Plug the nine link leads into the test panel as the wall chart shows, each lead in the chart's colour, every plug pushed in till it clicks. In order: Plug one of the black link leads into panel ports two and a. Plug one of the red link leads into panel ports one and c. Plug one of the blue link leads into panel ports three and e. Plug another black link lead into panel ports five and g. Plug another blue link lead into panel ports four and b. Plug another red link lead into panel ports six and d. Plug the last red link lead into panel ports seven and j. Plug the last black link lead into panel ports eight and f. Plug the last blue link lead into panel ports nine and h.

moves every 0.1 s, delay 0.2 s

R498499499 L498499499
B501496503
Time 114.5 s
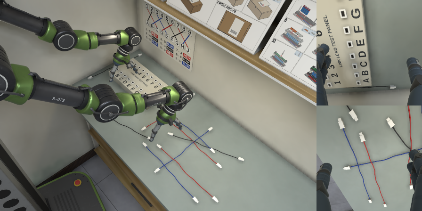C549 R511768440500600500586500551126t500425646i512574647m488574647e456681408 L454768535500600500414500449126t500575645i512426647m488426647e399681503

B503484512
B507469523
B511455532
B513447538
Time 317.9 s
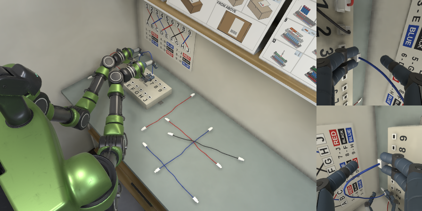C549 R495754526562559552455581462037t500472645i512527647m488527647e456746404 L474776577556563553547423542037t500528646i512474647m488474647e404768460

Ri500501500 L500504498
hold
Li500499500
Ri500500499 Lm500499500
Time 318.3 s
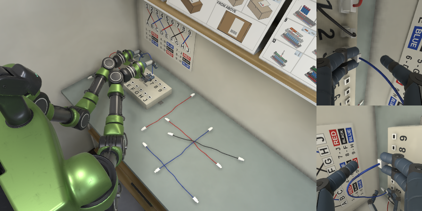C549 R495754526562559552455581462038t500472645i512527647m488527647e456746404 L474779577556563553547423542036t500528646i512475646m488475646e404768460

hold
hold
hold
hold
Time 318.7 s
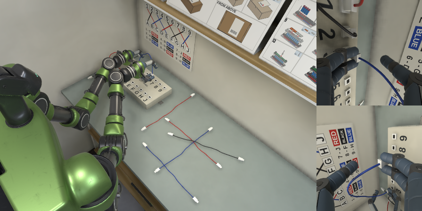C549 R495754526562559552455581462038t500472645i512527646m488527647e456746404 L474779577556564553547423542037t500528646i512474647m488474646e404768460

Ri500500501 L501499499
L502500499
hold
L501499498
Lm500500501
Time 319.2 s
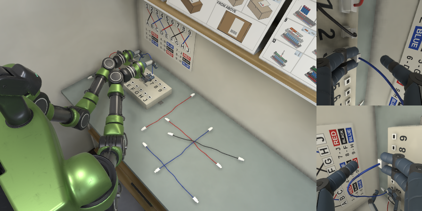C549 R495754526562559552455581462038t500472645i512527647m488527647e456746404 L474779577556564553547423542037t500528646i512474647m488474646e404768460

hold
Rm500501500
hold
hold
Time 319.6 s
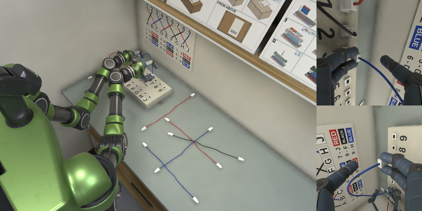C549 R495754526562559552455581462038t500472645i512527647m488527647e456746404 L474779577556564553547423542037t500528646i512474647m488474647e404768460

hold
L500499498m500500499
hold
L500500498
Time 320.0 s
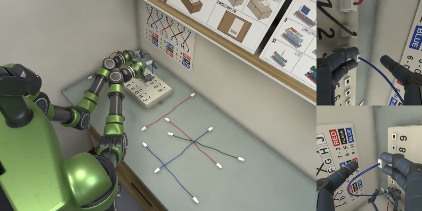C549 R495754526562559552455581462038t500472645i512527647m488527647e456746404 L474779577556564553547423542037t500528646i512474647m488474647e404768460

Rm500500499 L500501498
L500502498
Ri500500499m500499500 L500503498
L500503499
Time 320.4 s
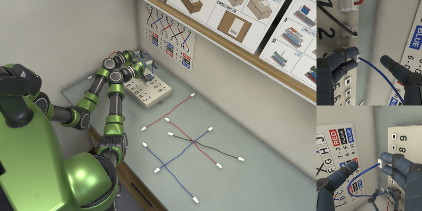C549 R495754526562559552455581462038t500472645i512527647m488527647e456746404 L474780577556564553547423542037t500528646i512474647m488474646e404768459

L500504499
L500504499m500499501
Ri500501500
R501499499 Li500497501m500497502
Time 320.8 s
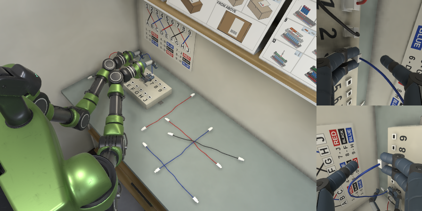C549 R495754526562559553455581462038t500472645i512527646m488527646e456745404 L474780577556563553547423542035t500528646i512476646m488476646e404768459

Li500496502m500495502
Ri500501501 Li500495502
R500499499 Li500494502m500494502
L501501499m500493502
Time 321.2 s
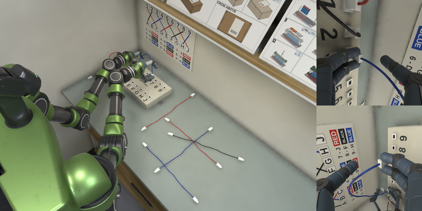C549 R495753526562559553455581462038t500472645i512527646m488527646e456745404 L474781577556563553547423542034t500528646i512477646m488478646e404768459

L501499499i500493501m500492502
L501496499
L501494499i500493501m500492501
L501493499m500493501
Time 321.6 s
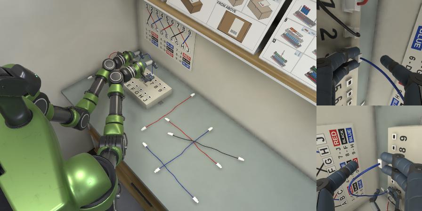C549 R495753526562559552455581462038t500472645i512527647m488527647e456745404 L474780577556563553547423542035t500528646i512476647m488476646e404768459

L500493498
Ri500499500 L500494498i500498500
Lm500498500
Li500501500m500501500
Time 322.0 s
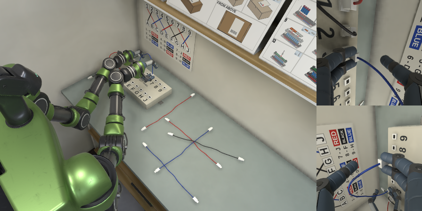C549 R495754526562559552455581462038t500472645i512527647m488527647e456745404 L475779577556564553547423543041t500528646i512470647m488470647e405768460

Li500503500
Ri500501500 L500498499i500503499m500502500
Li500504499m500503499
Li500504499
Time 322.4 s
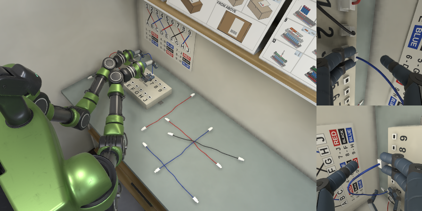C549 R495753526562559552455581462037t500472645i512526647m488527647e456745404 L474778577556564553547423542041t500528646i512470648m488470647e405768460

Lm500502499
Lm500502500
Li500502500
hold
